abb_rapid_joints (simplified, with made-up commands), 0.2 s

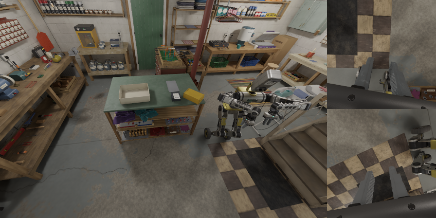R joints 126 47 -110 95 -64 97 -43, 437 -235 1024, -3 0 -100, -100 2 3, 28. L joints 116 24 -91 112 -80 90 -93, 387 39 1003, 26 0 -97, -1 -100 0, 30. Torso joints 319. Base. Camera 1122 -1023 1925, -70 1 -72, -2 100 3
T_ROB_R: MoveAbsJ [126.2,46.7,-109.5,94.9,-63.8,96.9,-43.3], v10, fine, tool0;
T_ROB_R: g_MoveTo 28.4;
T_ROB_L: MoveAbsJ [115.8,24.3,-90.8,111.8,-79.5,89.5,-93.2], v10, fine, tool0;
T_ROB_L: g_MoveTo 30.0;
Set_torso [318.6];
Set_base [0.0,0.0,0.0];

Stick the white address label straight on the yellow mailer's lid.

Set_base [12.3,-0.8,-6.0];
